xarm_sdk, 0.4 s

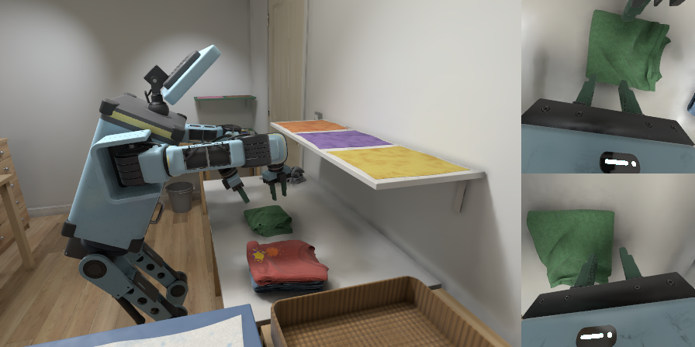R 550 3 103, 14 5 -99, 93 33 15, 41. L 403 0 110, 45 5 -89, 5 -100 -3, 40. Base. Camera 232 -1105 598, 20 92 -33, 98 -21 -1
right.set_servo_cartesian([550.0, 3.3, 102.7, 171.6, 0.0, 109.6])
right.set_gripper_position(316)
left.set_servo_cartesian([403.2, 0.2, 109.8, -178.1, -27.0, 1.9])
left.set_gripper_position(310)
base.move(0.0, 0.0, 0.0)

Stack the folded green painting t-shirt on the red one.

right.set_servo_cartesian([550.3, 12.1, 102.6, 173.0, 2.4, 122.9])
right.set_gripper_position(339)
left.set_servo_cartesian([406.7, 8.0, 107.1, -179.6, -26.9, 2.6])
left.set_gripper_position(333)
